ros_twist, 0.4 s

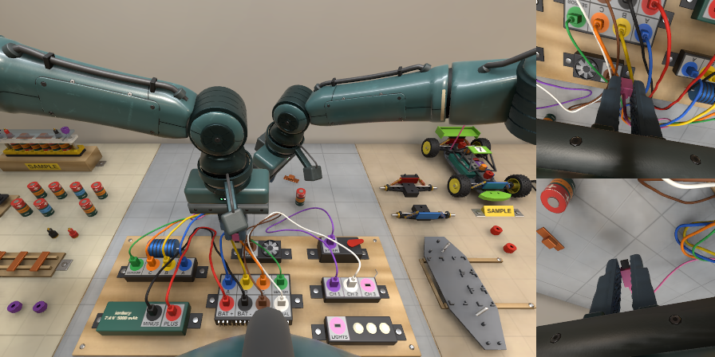R 543 2 888, 23 22 -95, -80 60 -5, 12. L 372 54 931, 0 0 -100, 1 100 0, 12. Base. Head 0 43. Camera 112 0 1294, 73 0 -68, 0 -100 0

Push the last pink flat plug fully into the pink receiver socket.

right_twist: {linear: {x: -0.016, y: -0.020, z: 0.036}, angular: {x: 0.48, y: -0.41, z: -0.29}}
right_gripper: {position: 0.000}
left_twist: {linear: {x: -0.124, y: -0.184, z: 0.010}, angular: {x: 0.00, y: 0.00, z: 0.00}}
left_gripper: {position: 0.000}
cmd_vel: {linear: {x: 0.000, y: 0.000}, angular: {z: 0.000}}
head: {pan: 0.00, tilt: 0.00}
